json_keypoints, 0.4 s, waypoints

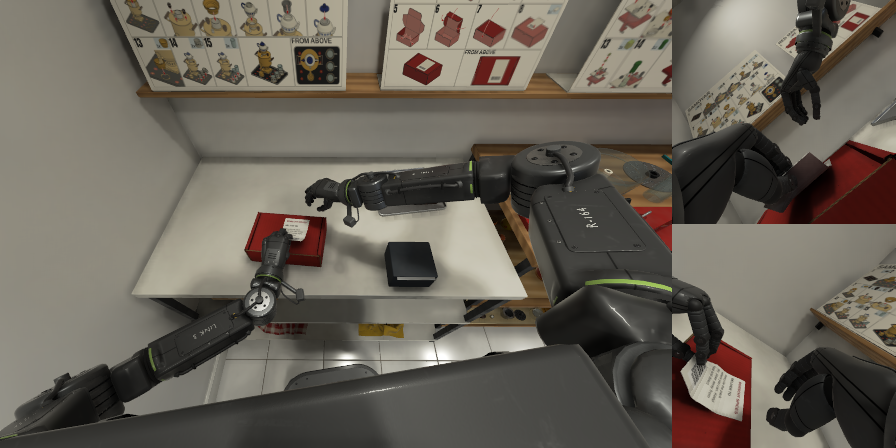R 563 -12 932, 23 33 -92, 53 75 40, 17, tips 12 25 104, 18 54 105, 3 54 105, -11 55 103, -23 57 92. L 490 71 886, 75 -18 -64, -62 14 -77, 0, tips 13 -34 103, 17 -43 105, 4 -44 104, -11 -40 102, -23 -41 92. Base. Head -8 54. Camera 126 -10 1443, 58 -8 -81, -14 -99 0
{"right": {"points": [535.7, -52.0, 1041.6, 553.5, -26.1, 924.3, 573.0, 1.3, 939.1], "thumb": [12.4, 24.6, 104.4], "index": [17.6, 53.9, 105.2], "middle": [3.2, 54.0, 104.9], "ring": [-10.7, 54.7, 102.6], "little": [-22.9, 56.8, 91.7]}, "left": {"points": [400.8, 92.6, 962.8, 484.2, 72.4, 878.2, 496.6, 69.6, 893.6], "thumb": [13.1, -34.2, 103.5], "index": [17.5, -42.9, 105.0], "middle": [3.7, -43.6, 104.1], "ring": [-10.6, -39.6, 101.8], "little": [-23.4, -40.8, 92.1]}, "base": [0.0, 0.0, 0.000], "head": [-0.141, 0.943]}

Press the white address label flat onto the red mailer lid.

{"right": {"points": [536.1, -51.8, 1041.4, 554.1, -26.0, 924.2, 573.6, 1.5, 939.0], "thumb": [12.2, 23.8, 103.8], "index": [17.6, 54.1, 105.2], "middle": [3.2, 54.2, 104.9], "ring": [-10.7, 54.6, 102.6], "little": [-23.0, 56.2, 91.6]}, "left": {"points": [400.4, 93.0, 961.7, 483.7, 72.9, 877.1, 496.2, 70.0, 892.5], "thumb": [14.0, -41.0, 101.0], "index": [17.2, -36.9, 102.7], "middle": [3.8, -41.1, 102.6], "ring": [-10.6, -41.3, 101.3], "little": [-23.4, -41.7, 92.1]}, "base": [0.2, 0.2, 0.000], "head": [-0.138, 0.943]}
